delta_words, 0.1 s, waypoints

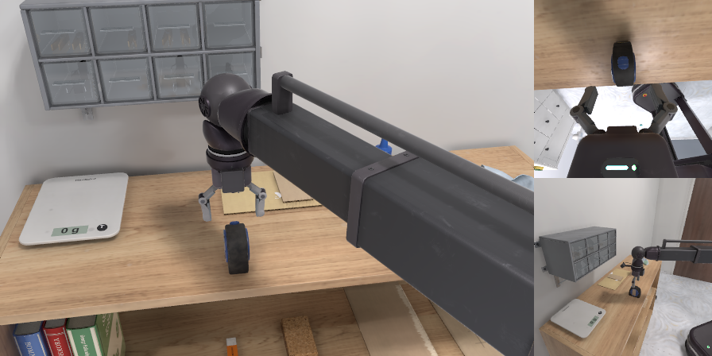R -56 463 651, 1 100 0, 99 -1 13, 70. Camera 1354, 0 52 86, 100 1 0

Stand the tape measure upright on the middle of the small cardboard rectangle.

R down 8 tipaway 0
